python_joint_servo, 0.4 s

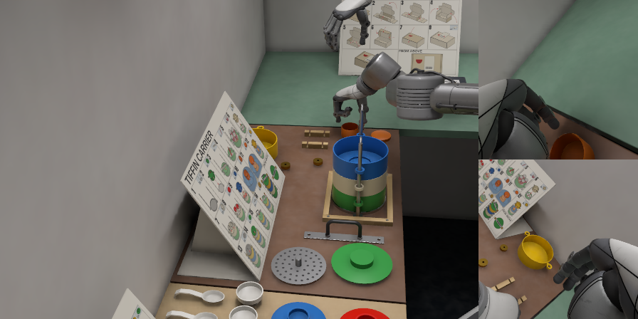R joints 105 94 -104 121 90 -42 25, 607 -369 284, 0 0 -100, 90 43 0, 71, tips 11 7 134, 25 95 136, 6 95 135, -11 96 131. L joints 87 -7 -94 66 49 -56 79, 597 -332 45, 0 0 -100, -87 50 0, 45, tips 12 -9 134, 16 -91 136, 7 -47 80, -11 -43 72. Torso joints 698. Base. Camera 539 1319 950, 21 -82 -53, -98 -20 -7
right.servo_j([1.826, 1.645, -1.816, 2.110, 1.578, -0.729, 0.432])
right.gripper.move(0.071)
right.move_thumb(0.011, 0.007, 0.134)
right.move_index(0.025, 0.095, 0.136)
right.move_middle(0.006, 0.095, 0.135)
right.move_ring(-0.011, 0.096, 0.131)
left.servo_j([1.512, -0.124, -1.633, 1.147, 0.854, -0.980, 1.373])
left.gripper.move(0.045)
left.move_thumb(0.012, -0.009, 0.134)
left.move_index(0.016, -0.091, 0.136)
left.move_middle(0.007, -0.047, 0.080)
left.move_ring(-0.011, -0.043, 0.072)
torso.move(0.698)
base.move(0.000, 0.000, 0.000)

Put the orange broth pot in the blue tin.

right.move_ring(-0.011, 0.095, 0.131)
left.servo_j([1.487, -0.140, -1.647, 1.117, 0.836, -0.961, 1.373])
left.gripper.move(0.039)
left.move_thumb(0.012, -0.011, 0.134)
left.move_index(0.016, -0.084, 0.136)
left.move_middle(0.007, -0.047, 0.079)
